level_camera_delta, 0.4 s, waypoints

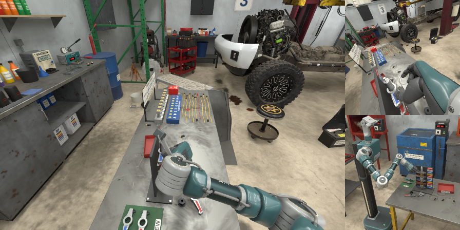R -9 435 419, -45 64 62, 81 0 59, 26, tips 15 18 124, 15 75 126, 6 43 74, -10 40 66, -21 39 60. Base. Camera 1509, 0 55 84, 100 0 0

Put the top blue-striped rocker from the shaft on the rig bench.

R489500501500500500499t500500500i500500500m500500500r500500500l500500500 B500500500
